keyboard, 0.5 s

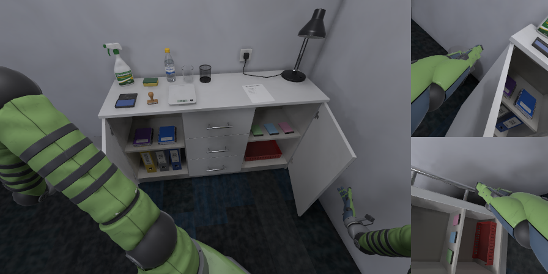R 617 850 451, -51 4 86, 80 39 46, 31, tips 63 122 85, 27 162 112, 4 174 119. L -481 647 465, 55 60 58, 80 -18 -57, 31, tips 63 -122 85, 27 -162 112, 4 -174 119. Camera 1446, 0 71 70, 100 0 0

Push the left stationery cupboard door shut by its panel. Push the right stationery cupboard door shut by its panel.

R> d22 f45 w35 k4 q9 j6 L> d22 f14 w2 k13 e13 l5 x1
